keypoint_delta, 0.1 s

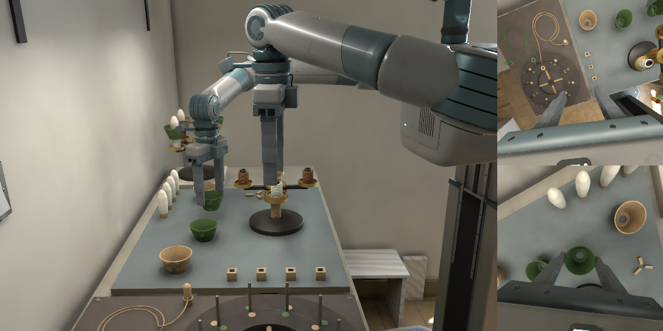R -125 478 1169, 0 100 0, 57 0 82, 74. L 39 269 774, 0 100 0, 20 0 98, 70. Base. Camera 564, -1 31 95, 100 3 0

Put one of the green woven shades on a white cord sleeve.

R518437503505500501494500498 L500500500 B500500500
